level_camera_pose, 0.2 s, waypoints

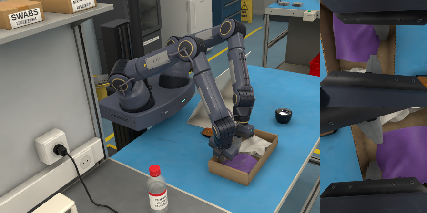R 187 855 1116, 5 92 39, 69 25 -68, 0. L 248 842 1152, -14 97 -19, -72 3 69, 0. Base. Camera 880, -4 47 88, 100 8 0
R547714529505592539569525432000 L562711538486597481428503569000 B500500500

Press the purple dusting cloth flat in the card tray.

hold
